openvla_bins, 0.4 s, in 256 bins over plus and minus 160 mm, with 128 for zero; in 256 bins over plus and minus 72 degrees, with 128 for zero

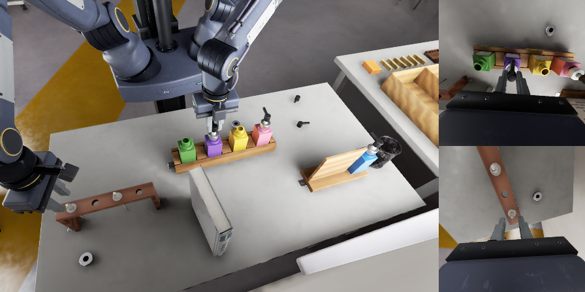R -358 122 530, -5 56 83, 5 83 -56, 28. L -15 -57 680, -6 56 83, 96 -20 20, 18. Base. Camera 693, 5 -56 -83

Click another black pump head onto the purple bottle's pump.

128 128 128 128 128 128 65 127 128 129 128 128 128 68 128 128 128
